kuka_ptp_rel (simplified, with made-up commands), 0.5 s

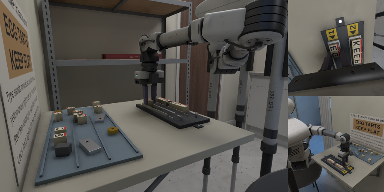R joints -55 104 83 133 75 86 12, 577 -78 38, 0 0 -100, -100 0 0, 25. Torso joints 587. Base. Camera 914 514 194, -45 -87 -20, -88 47 -2

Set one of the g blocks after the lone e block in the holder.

PTP_REL {A1 0.18, A2 0.08, A3 0.11, A4 -0.17, A5 0.02, A6 0.09, A7 0.03}
GRIP(40.4)
